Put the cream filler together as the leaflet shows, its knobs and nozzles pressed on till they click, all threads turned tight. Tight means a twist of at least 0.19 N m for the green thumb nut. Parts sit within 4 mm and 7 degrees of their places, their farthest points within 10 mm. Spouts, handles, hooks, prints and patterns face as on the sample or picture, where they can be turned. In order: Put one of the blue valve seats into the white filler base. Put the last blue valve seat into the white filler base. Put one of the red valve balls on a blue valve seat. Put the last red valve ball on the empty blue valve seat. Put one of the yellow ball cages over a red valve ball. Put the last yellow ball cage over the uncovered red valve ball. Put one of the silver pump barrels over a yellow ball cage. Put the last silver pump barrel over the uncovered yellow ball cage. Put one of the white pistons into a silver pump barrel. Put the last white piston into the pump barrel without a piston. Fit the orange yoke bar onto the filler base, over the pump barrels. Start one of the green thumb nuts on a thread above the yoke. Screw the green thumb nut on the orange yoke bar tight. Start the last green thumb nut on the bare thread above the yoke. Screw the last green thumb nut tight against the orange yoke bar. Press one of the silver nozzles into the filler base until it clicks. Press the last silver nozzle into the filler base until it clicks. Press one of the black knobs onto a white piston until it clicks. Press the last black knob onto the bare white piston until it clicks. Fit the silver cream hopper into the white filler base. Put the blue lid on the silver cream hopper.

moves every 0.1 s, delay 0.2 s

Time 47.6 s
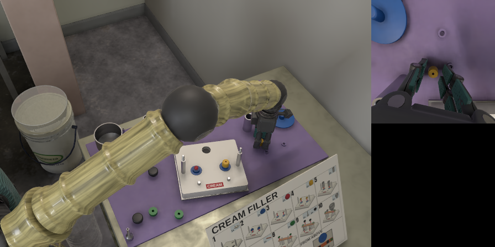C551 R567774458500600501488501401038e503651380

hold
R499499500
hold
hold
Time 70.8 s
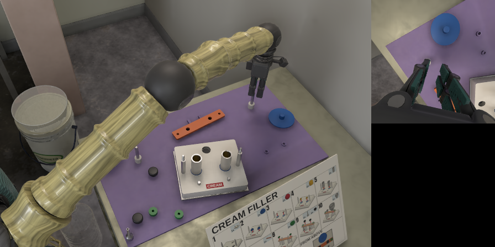C551 R565751498499600500471499404026e492658407

hold
hold
R500499500
R500500500
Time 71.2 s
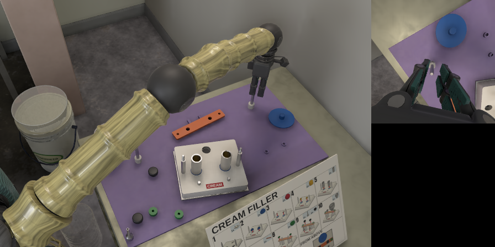C551 R566754501499600500471500404026e492664411

R500507500
R500514500500500499500
R500519500
R500518500
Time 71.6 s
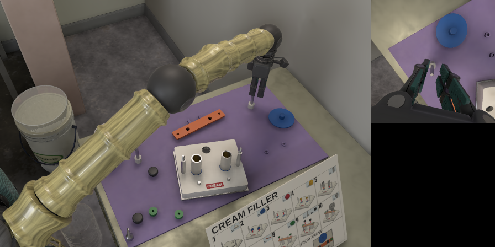C551 R566756501499600500471500404026e492665411

R500514500
R500509500
R499505500
R499502500
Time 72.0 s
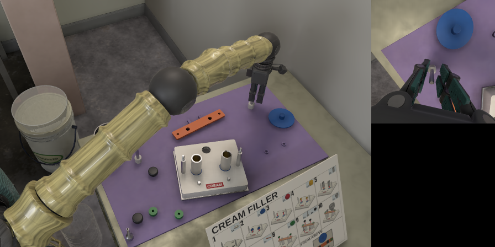C551 R567763501500600500470500404026e493668412

hold
R500499500500500500474
hold
hold
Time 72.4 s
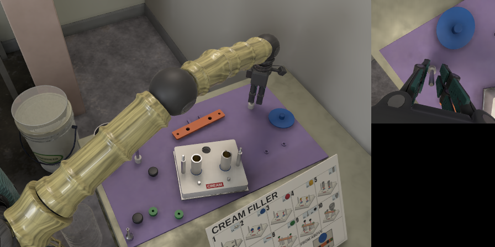C551 R567764501500600500470500404026e493668412

R499500500
R499499499
R498494497500501500500
R497487493
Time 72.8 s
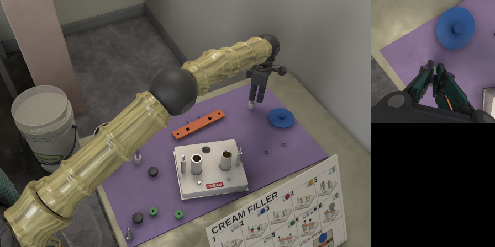C551 R567764501500600500470500404010e493668412

R492480481500504500500
R486476469500506500500e497458470
R482475459500507500500
R480477454500509501500
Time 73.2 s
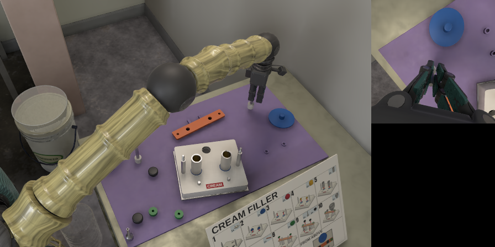C551 R564758495500600501466501406010e492661409

R480479452500509501500
R480479452499509501500
R480478452499509501500e486461463
R480478452499510501500e485463461
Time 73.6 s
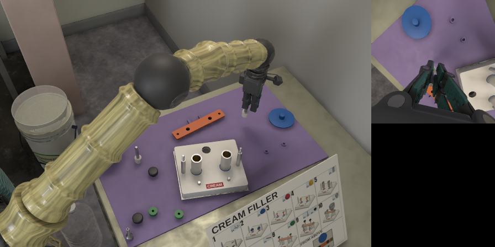C551 R556749475501600502455502411010e489640392

R480478451499510501500e482465462
R480479451499509500500e479467464
R479479452499509500500e478469464
R480480452499509501500e477472465
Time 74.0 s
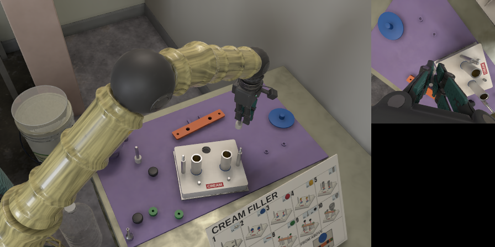C551 R547740454500600501443501418010e482623375

R481486453499509501500e478476467
R482493456499508501500e481481471
R487501468499506500500e487488481
R492507480499504500500
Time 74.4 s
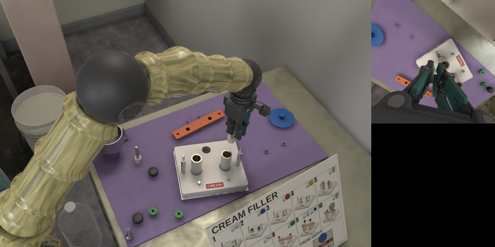C551 R538733434500600501433501426010e472611360

R496508491
R499504497
R499501500
hold
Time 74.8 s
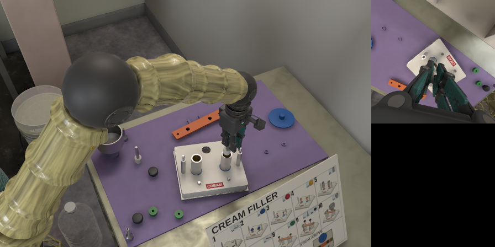C551 R535736426500600501429501429010e468608354

hold
hold
R501500500
R501500500500501500500
R501501500
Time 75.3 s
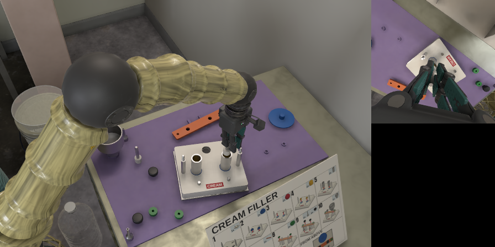C551 R535736426500600500429500429010e468608354

R500502500
R499505500
R499507500
R500511500
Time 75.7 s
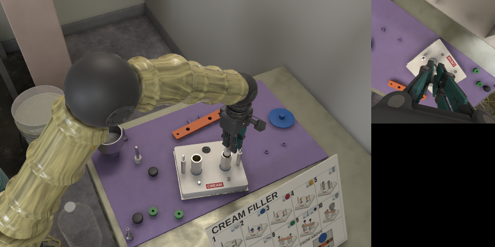C551 R536737426500600500429500430010e469608355

R500514500
R500517500
R500517500
R500515500
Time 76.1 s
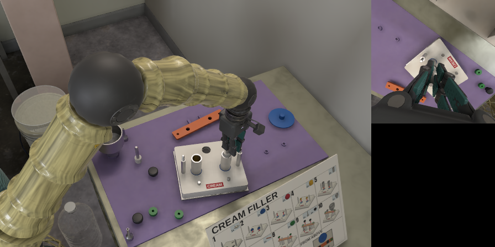C551 R536741426500600501429500430010e470610357

R500514500e508506503
R500511500
R500509500
R500510500
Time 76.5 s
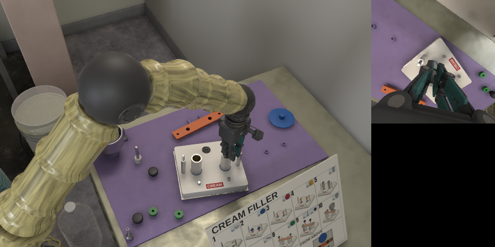C551 R536748426500600500429500430010e473612359

R500511500
hold
hold
R500509500
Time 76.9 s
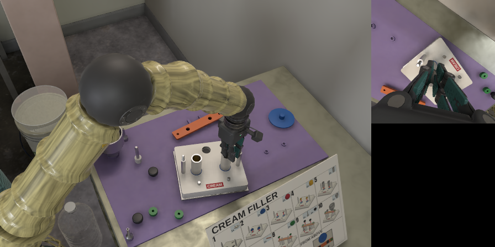C551 R536748426500600501429501430010e474612359

R500506500
R500504500
R500502500499500500510
R500502501499500500508
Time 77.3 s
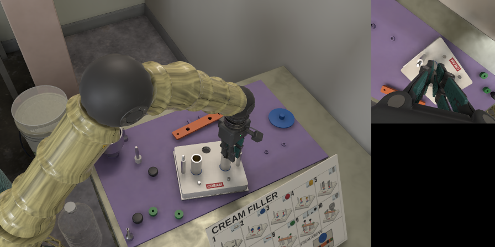C551 R536748426500600501429501430010e474612358

hold
hold
R499497500
R500492500
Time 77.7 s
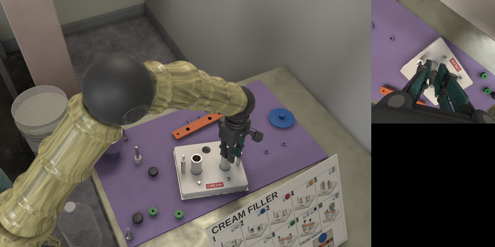C551 R536749426500600500429500430018e474612359

R500485500
R496474500
R491466501e484487486
R479472503500499500500
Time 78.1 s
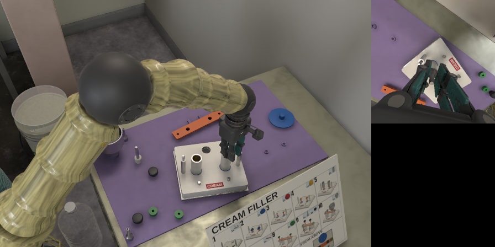C551 R536746426500600500429500430018e472611359

R466484505500498500508
R457495507500497500500
R451501508500497500500e477487502
R450505508500497500500e479489503
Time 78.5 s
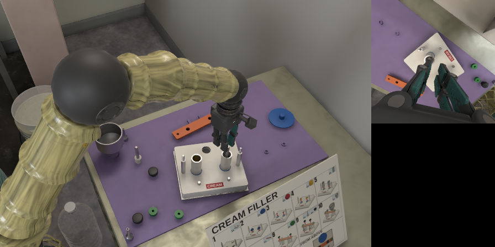C551 R527735427500600501430500429022e463605354

R450508507500497501500
R450509508500497501500
R451510508500497500500
R452514508500497501500e483495511
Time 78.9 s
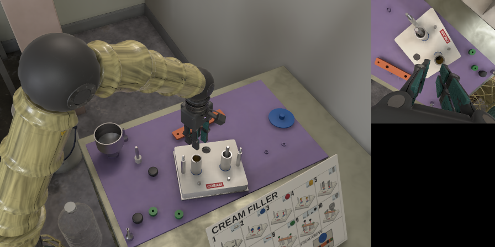C551 R506737431500600501433501426026e453600356

R453517507500498501500e487497512
R454518507500498501500e486498515
R453518507500497501500e485498517
R456519507500497500500e486500518
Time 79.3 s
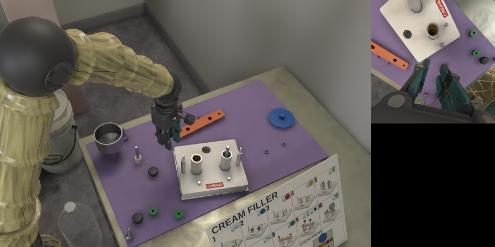C551 R485742434500600500436500423026e444597362

R462519506501498500500e489501519
R475516504501499501500e495502515
R486511502500499501500e500503510
R495506501e502503504
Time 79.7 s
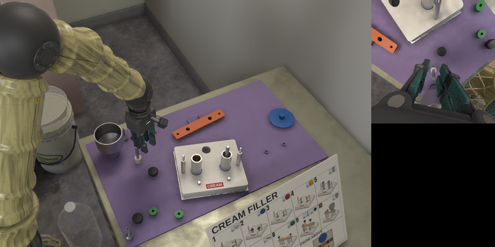C551 R466751437501600500439501421026e437596371

hold
R500500500
hold
hold
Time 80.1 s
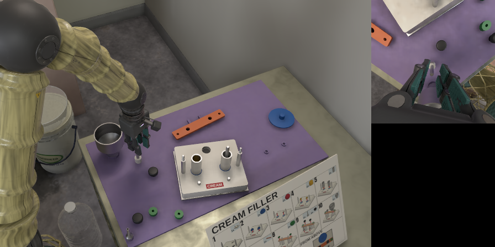C551 R463754438500600500440500420026e436597374

hold
R500500501
hold
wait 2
R500507500
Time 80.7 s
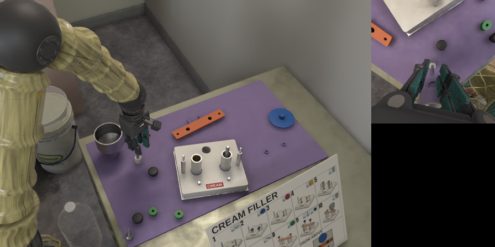C551 R463754438500600500440500420026e437597374

R500514500
R500518500
R500518500
R499515499
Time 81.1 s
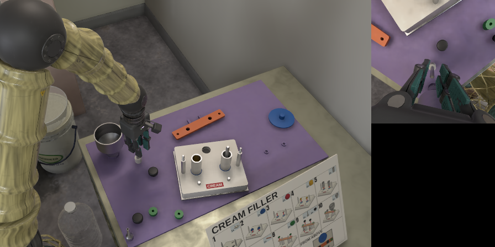C551 R463758438500600500440500420026e438599377

R499510500
R500505500
R500502500
hold
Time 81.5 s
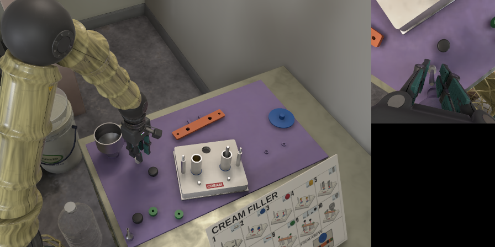C551 R463764438500600500440500420026e440601382

hold
R500500500500500500474
hold
hold
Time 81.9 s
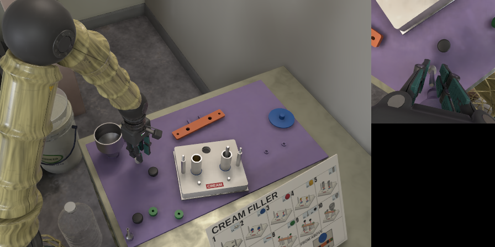C551 R463764438500600500440500420026e440602383

hold
R500498500
R501493500500499500500
R505486499500498500500
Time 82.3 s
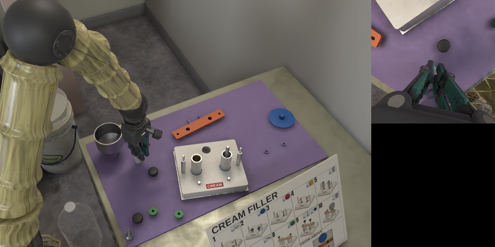C551 R463764438500600500440500420010e440602383

R514476496500496500500e507492471
R524468493500493500500e512491460
R532464491500490500500
R536465490500488500500
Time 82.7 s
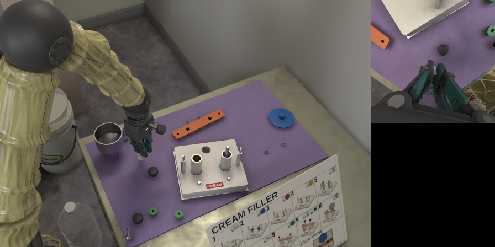C551 R467756437500600500444500417010e441600376

R537466491500488500500
R538465490499488500500
R538465490499488499500e517502461
R538467490500488499500e518505463
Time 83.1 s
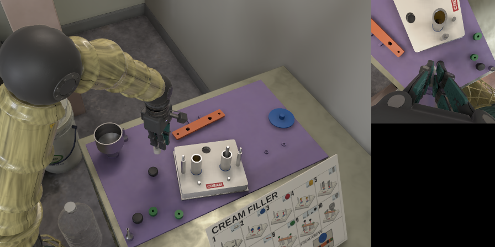C551 R483741432499600501459501409010e448597357

R540473490500487500500e520507469
R540483490500487500500e523511476
R537501491500488499500e526514486
R532516492500490499500e527515496
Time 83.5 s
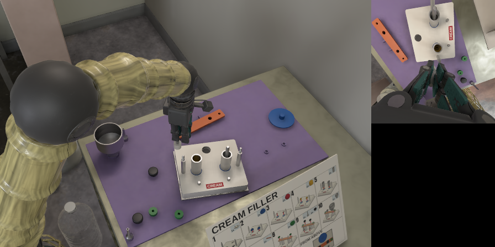C551 R500728428499600501477501403010e456600340

R522520495499493499500e521512502
R511516498500496499500e513508504
R503509499
R499504500500500500500
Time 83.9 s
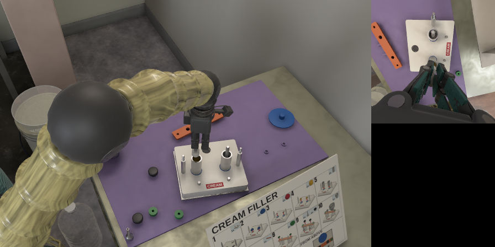C551 R512734425500600500490500401010e467606337

R499502500
hold
hold
hold
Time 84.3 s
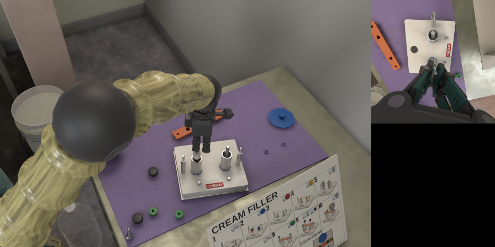C551 R513736424500600500491500400010e469606338

hold
R500502501
R500504501
R500506501
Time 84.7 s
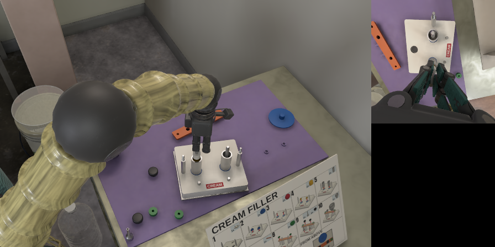C551 R513736424500600501491501400010e469606338

R500507500
R499511500
R499515500
R500516500
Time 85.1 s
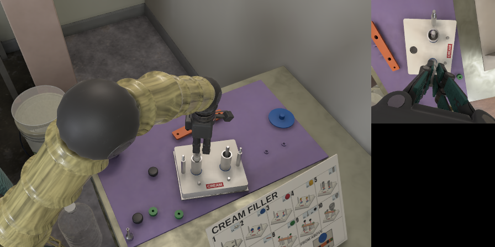C551 R513739425500600501490501400010e470607339

R500516500
R499515500e506505506
R499513500e506505505
R500511500
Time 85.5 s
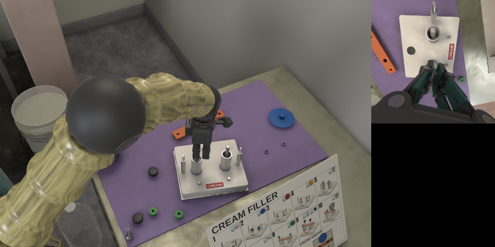C551 R513746424500600501490500400010e472609343

R500509501
R500510501
R500511501
R500512500
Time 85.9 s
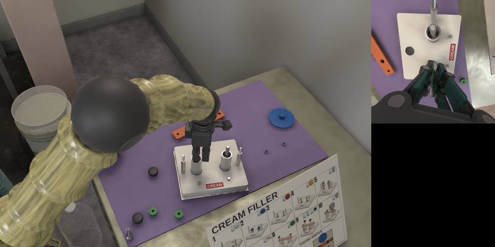C551 R513748424500600501490501400010e474610344

hold
hold
R500509501
R500506501
